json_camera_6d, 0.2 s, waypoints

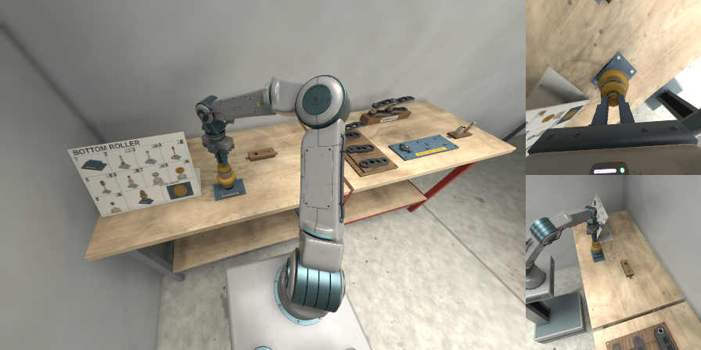R -167 -57 721, 0 67 74, 91 31 -28, 17. Base. Camera 699, 0 -66 -75
{"arm": {"position": [-0.167, -0.057, 0.721], "rotation": [0.418, -0.674, 0.609, 0.908, 0.312, -0.278], "gripper": 0.017}, "base": [0.000, 0.000, 0.000]}

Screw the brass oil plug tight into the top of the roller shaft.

{"arm": {"position": [-0.168, -0.055, 0.721], "rotation": [0.776, -0.469, 0.421, 0.630, 0.577, -0.520], "gripper": 0.013}, "base": [0.000, 0.000, 0.000]}
